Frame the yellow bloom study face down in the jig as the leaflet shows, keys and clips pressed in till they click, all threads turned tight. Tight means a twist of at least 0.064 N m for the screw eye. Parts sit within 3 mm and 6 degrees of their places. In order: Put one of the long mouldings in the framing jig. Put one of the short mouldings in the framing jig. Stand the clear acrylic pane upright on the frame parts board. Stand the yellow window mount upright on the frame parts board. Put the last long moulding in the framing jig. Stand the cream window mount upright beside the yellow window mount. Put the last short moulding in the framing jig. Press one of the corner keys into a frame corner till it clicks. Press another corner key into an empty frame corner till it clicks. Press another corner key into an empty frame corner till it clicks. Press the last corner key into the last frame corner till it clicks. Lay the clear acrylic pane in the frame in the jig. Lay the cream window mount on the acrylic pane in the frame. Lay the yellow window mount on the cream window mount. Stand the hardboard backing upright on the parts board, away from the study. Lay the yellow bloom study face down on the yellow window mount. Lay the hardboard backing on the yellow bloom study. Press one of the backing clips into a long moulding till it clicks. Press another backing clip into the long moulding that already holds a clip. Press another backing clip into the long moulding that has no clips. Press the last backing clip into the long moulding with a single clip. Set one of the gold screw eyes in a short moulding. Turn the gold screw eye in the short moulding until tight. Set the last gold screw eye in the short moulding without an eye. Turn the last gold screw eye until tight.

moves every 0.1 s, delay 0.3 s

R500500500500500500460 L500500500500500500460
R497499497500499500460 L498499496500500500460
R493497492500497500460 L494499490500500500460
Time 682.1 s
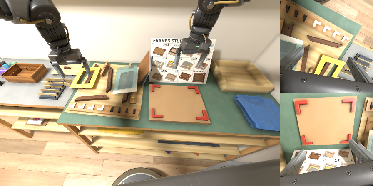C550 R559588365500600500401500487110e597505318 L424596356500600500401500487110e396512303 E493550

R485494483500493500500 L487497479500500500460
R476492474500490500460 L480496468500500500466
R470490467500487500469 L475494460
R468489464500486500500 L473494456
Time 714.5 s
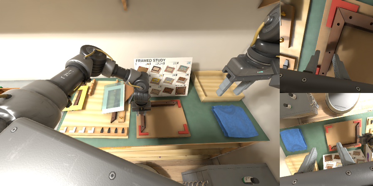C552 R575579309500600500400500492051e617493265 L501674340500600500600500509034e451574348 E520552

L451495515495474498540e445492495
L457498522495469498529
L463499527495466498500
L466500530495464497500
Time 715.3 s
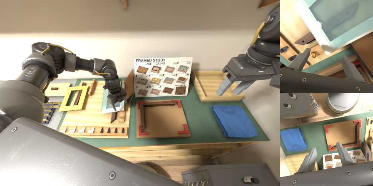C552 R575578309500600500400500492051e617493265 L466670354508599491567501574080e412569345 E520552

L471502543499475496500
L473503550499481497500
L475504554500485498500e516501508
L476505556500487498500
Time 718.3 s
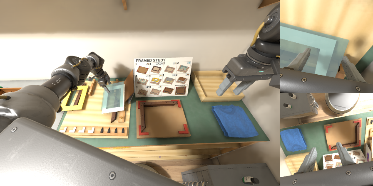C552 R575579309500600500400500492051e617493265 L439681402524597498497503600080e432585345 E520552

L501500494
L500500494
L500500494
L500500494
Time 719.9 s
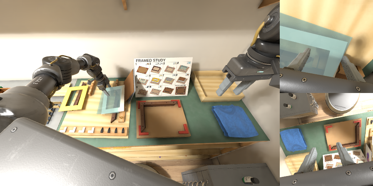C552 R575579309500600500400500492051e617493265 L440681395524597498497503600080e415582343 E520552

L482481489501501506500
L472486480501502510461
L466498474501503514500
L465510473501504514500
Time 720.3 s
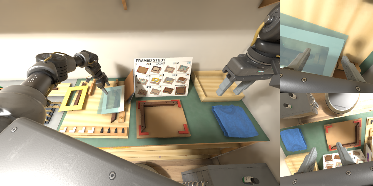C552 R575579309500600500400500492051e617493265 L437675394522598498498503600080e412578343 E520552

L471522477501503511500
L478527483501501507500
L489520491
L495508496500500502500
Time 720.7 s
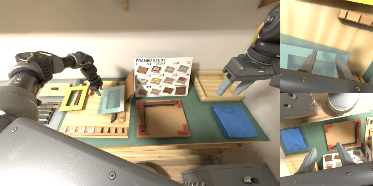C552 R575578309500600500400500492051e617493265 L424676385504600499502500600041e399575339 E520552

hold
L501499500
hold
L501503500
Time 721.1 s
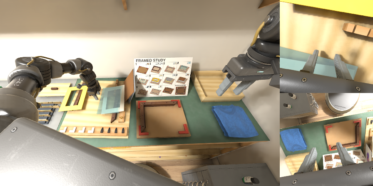C552 R575578309500600500400500492051e617493265 L420682381499600500502500600041e397578336 E520552

L500508500500500499500
L501513500
L501514500
L501511499500501500500
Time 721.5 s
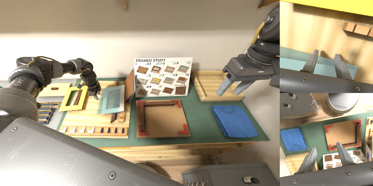C552 R575579309500600500400500492051e617493265 L420683381499600500502500600041e397578336 E520552

hold
hold
hold
L501499501
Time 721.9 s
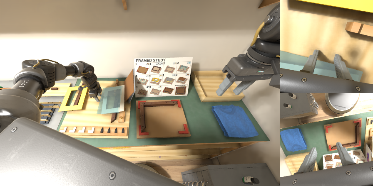C552 R575579309500600500400500492051e617493265 L420688381500600500503500600041e400581336 E520552

L502500501
L504500500
L504500499
L504500498
L504500497500499500500
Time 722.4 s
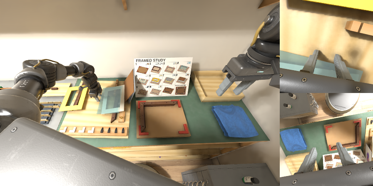C552 R575578309500600500400500492051e617493265 L421688381500600500503500600041e400582337 E520552

L504500496
L504499496
L503499496500499500500
L503500496
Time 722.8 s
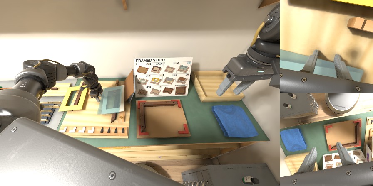C552 R575578309500600500400500492051e617493265 L422688380500600500502500600041e400582337 E520552

L503500496
L504500496
L504500496500499500500
L504500496
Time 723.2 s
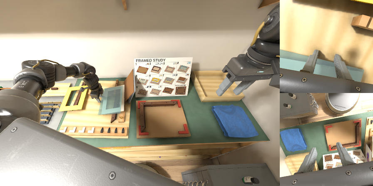C552 R575579309500600500400500492051e617493265 L424688379500600500501500600041e399582336 E520552

L503500496500499500500
L503500496
L503500496
L503500496500499500500
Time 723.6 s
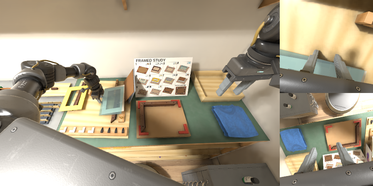C552 R575579309500600500400500492051e617493265 L425688377500600500500500600041e399582336 E520552

L502500497
L502500498
hold
hold
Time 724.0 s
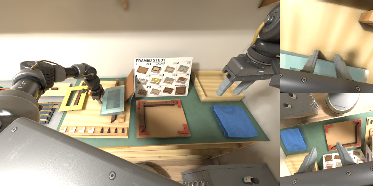C552 R575579309500600500400500492051e617493265 L426688376500600500499500600041e398582335 E520552

hold
L499495500
L498489500
L500480502502500499500
L505474505505499498500e485483497
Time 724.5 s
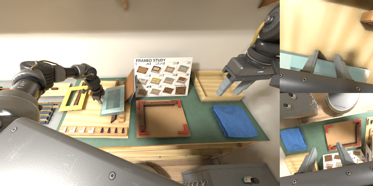C552 R575578309500600500400500492051e617493265 L427688376500600500499500600041e398582335 E520552

L517470508513498497500e481483494
L529472508520498496479
L535478500527497494500
L534486491531497492500
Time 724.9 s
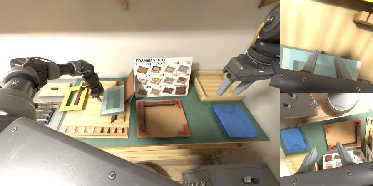C552 R575578309500600500400500492051e617493265 L428679377501600505498495600041e394578334 E520552

L527491485529497493500
L520494484524497494500
L516497485521498495500e486521478
L515499485519498496500e489528476
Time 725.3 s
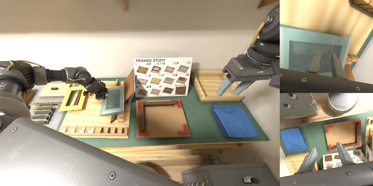C552 R575579309500600500400500492051e617493265 L441671376508590542493459591020e384576328 E520552

L512499484516498497500e494530478
L510499483513498498500e500531481
L509499482512499499500e506534483
L510500482511499499500e513540484
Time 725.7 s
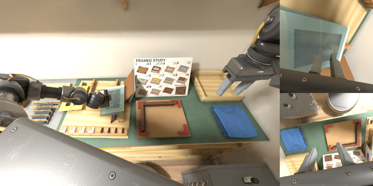C552 R575579309500600500400500492051e617493265 L448670370511575565487436576020e379584320 E520552

L510501479511499499500e519548479
L512502470511499499500e524558467
L513503461511499499500e526563452
L514506455511498500500e526563438
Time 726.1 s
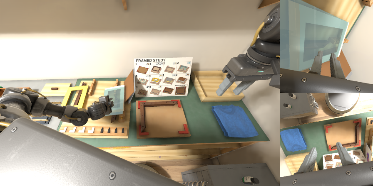C552 R575578309500600500400500492051e617493265 L452669363512564576483426565020e381597313 E520552

L514508454511498500500e523557425
L512512465509498500500e519542433
L508519482507498501500e514525454
L505517497504499501500e509512478
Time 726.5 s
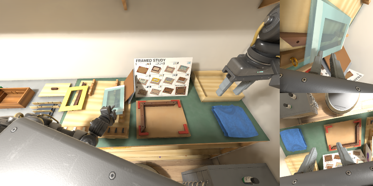C552 R575579309500600500400500492051e617493265 L458671347512554583481419555020e389620296 E520552

L502510501
hold
hold
hold
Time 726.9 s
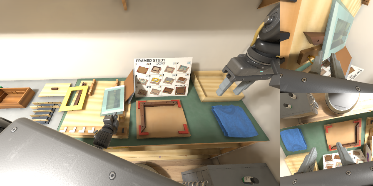C552 R575579310500600500400500492051e617493266 L461676341511547587480415548020e395631277 E520552

L500500499
hold
L500501500
L501502501e500501495
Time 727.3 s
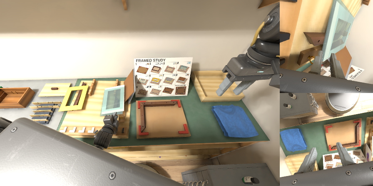C552 R575578309500600500400500492051e617493265 L461676341511547588480415548020e395632277 E520552

L502503502e500501493
L502505503501501499500e500502494
L503505504e500502496
L502505506e501502497
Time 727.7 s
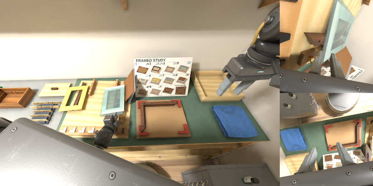C552 R575579309500600500400500492051e617493265 L461677341511547587480415549020e395632276 E520552

L501505507e502501497
L501505508e502501497
L501504508
L501504508
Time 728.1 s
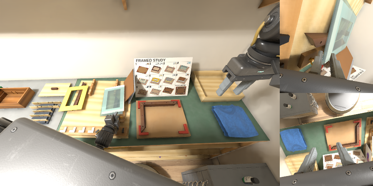C552 R575578309500600500400500492051e617493265 L462679343512546588480414548020e395632274 E520552

L501503507
hold
hold
L500500499500500500497
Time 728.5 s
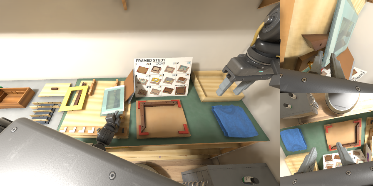C552 R575579309500600500400500492051e617493265 L463681346512546588480414548020e396633274 E520552

hold
L500500500500500500497
L500500500500500500497
L500499500500500500497
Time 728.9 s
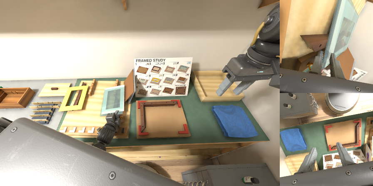C552 R575579309500600500400500492051e617493265 L463681347512546588480414548017e396633275 E520552

L500499500500500500497
hold
L500500500500500500497
hold
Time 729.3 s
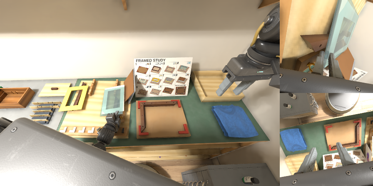C552 R575579309500600500400500492051e617493265 L463681346512546588480414548013e396633274 E520552

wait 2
L499499499
L499495499
L498490499
L496484499
L495480500499500500497
